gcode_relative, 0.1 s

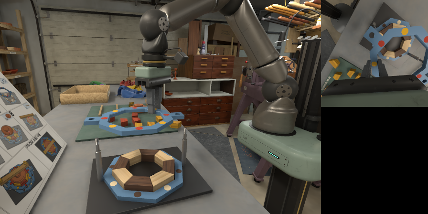R 545 48 156, 0 0 -100, 74 68 0, 19. Base. Camera 646 517 293, -24 -93 -27, -97 24 1

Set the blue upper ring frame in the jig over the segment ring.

G91 G1 X-2.0 Y8.9 Z-3.5 A0.1 B-0.1 C1.6 S9.0
